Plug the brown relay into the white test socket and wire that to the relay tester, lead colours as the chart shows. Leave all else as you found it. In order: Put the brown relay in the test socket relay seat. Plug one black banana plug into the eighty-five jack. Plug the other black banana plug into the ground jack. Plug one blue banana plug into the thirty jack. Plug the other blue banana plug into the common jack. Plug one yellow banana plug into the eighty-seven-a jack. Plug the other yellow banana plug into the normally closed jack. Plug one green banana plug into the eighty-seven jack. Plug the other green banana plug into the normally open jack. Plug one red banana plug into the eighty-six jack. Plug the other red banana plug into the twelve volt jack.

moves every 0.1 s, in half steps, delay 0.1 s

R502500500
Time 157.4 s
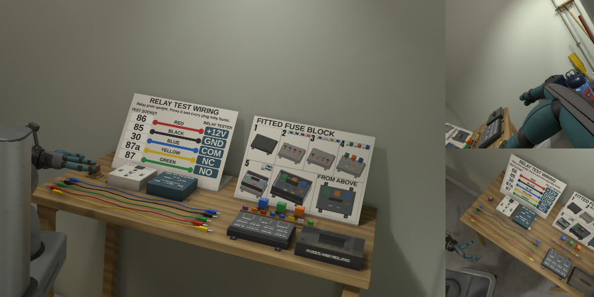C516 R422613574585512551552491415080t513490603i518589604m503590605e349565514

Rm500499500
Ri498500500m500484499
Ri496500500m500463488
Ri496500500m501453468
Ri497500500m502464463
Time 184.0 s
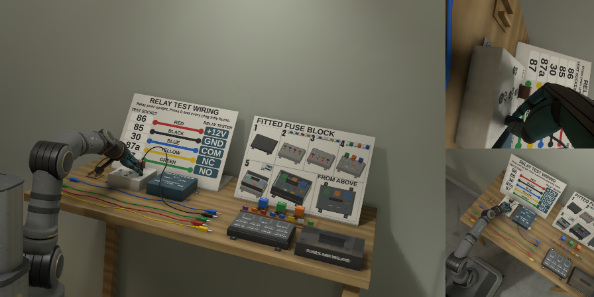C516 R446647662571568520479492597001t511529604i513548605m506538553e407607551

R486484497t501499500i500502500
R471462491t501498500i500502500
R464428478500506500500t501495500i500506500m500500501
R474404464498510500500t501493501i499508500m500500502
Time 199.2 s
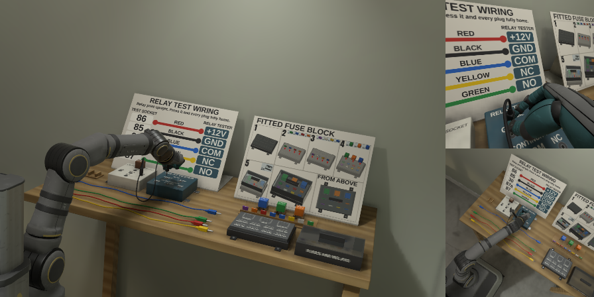C516 R470641660469574560589501546001t515529605i517548606m506538553e415609555

R502510499
R500512500
R500514500
R500512500t504516495
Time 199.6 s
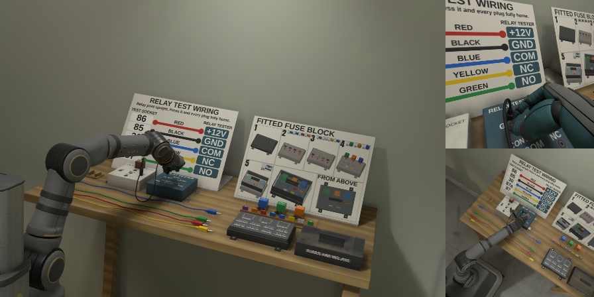C516 R471644659469575558589502546001t515529605i517548606m506538553e415610556

hold
hold
hold
hold
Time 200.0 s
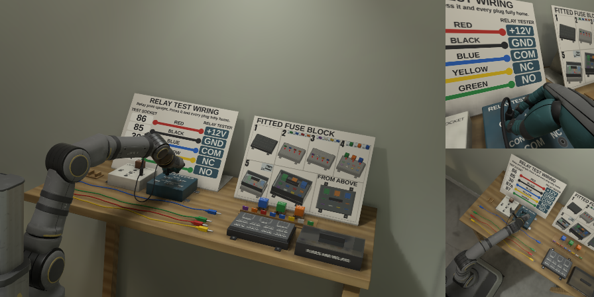C516 R471645659469575558589502546001t516529605i517548606m506538553e415609556

R502508500t503519492i501481491
R502516500t503526487i502474486
R500520500t503527487
R498520501i505475487
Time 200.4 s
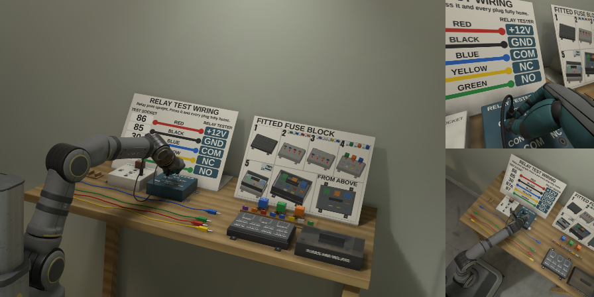C516 R471645659469575559589501545000t519530605i513547605m506538552e415609556

R498520501t499526488
R499518504
R499520504
R499522504
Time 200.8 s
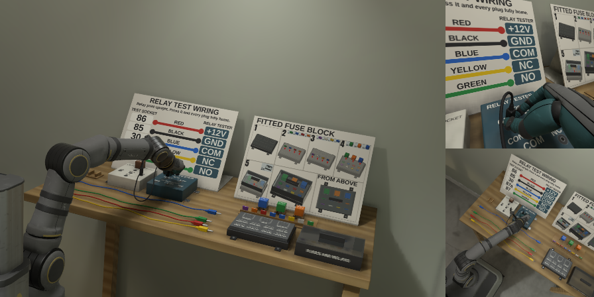C516 R471646659469574559589501545000t520530604i514547605m506538552e415609556

R497524503t496525488
R497526503
hold
hold
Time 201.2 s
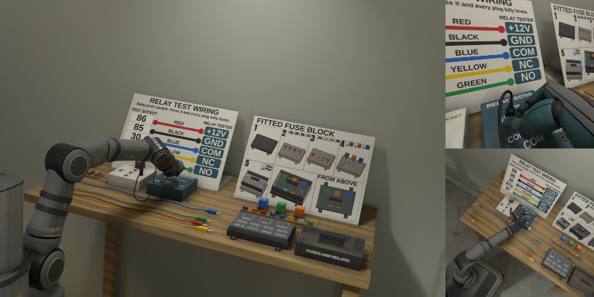C516 R471647659469574559589501545000t521530604i514547605m506538553e415609555

hold
R501522504
R501526504
hold
hold
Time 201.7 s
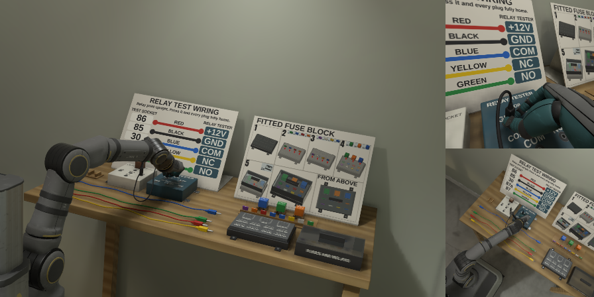C516 R471648659469574560589501545000t522530604i514547605m506538553e415609555

hold
hold
R501516504t497520492i503481491
R501510504t498507498i501493498
R499504504t500499500i500501500
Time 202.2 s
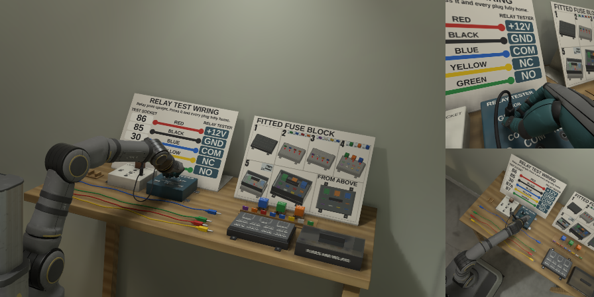C516 R471648659469574559589501545000t522530604i514547605m506538553e416609556

R499498506498502500500t499499500
R499492506502510500500t499499500i499502500
R497488503504520501500t499499500i499502500
R496488501508528502500t498496500i499506500m500500501
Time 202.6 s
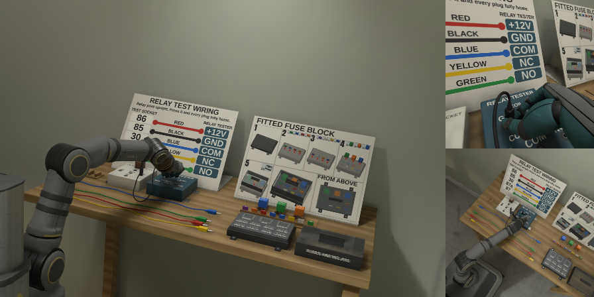C516 R471648659470575559590501544004t522527605i514549605m506538553e415609556

R496488501508530500500t494493500i499508500m500500502
R498490501508526500500t493495500m500499506
R497492503506518501500t494498500m500497505
R500496502502510500500t496500500i500501500m500499506
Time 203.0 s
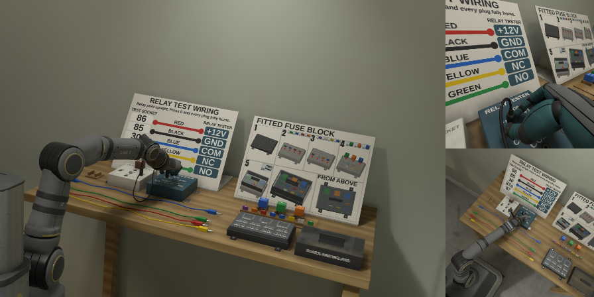C516 R470646660480572567596500529013t517521605i513556605m506537555e412608554

Rm500501503
R502500500500502500500m500501503
R500500500t499500500
hold
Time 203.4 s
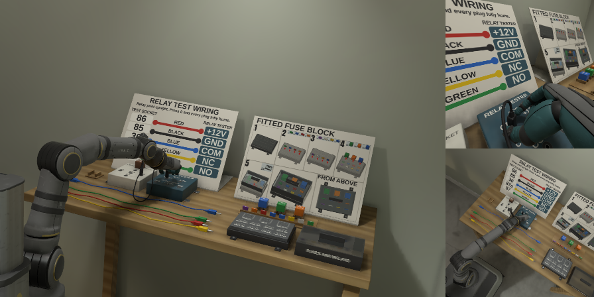C516 R470645660483571568597500524013t514521605i513557605m506537561e411608554

Rt499503500i500497500m500500501
R500500500t499506500i500494500
R498502500
Rt500505500i501494500
Rt500505500i501494500
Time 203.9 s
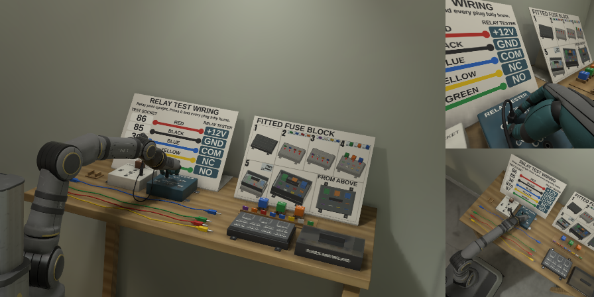C516 R470646660482571568597500524005t512526605i513552606m506536562e411608554

Rt500505500i501494500
Rt500502499i500497499
Rt501511496i502488495m500500499
Rt502521491i504479490m500500497
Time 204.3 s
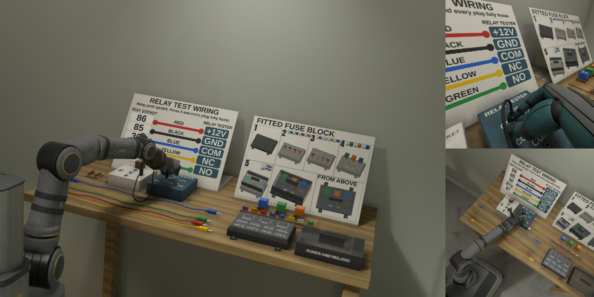C516 R470646660483571568597500524002t513528605i513549606m506536562e411608554

Rt503527488i505474487
Rt503526488i505475487m500500497
Rm500500497
Ri505475487
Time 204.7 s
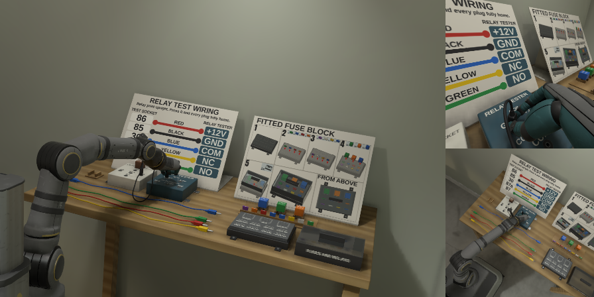C516 R470646660483571568597500524000t512530604i514548605m506537559e411608554

Rm500500497
hold
R500506500
R500512500t504525488m500500498
R500518500
R502520500
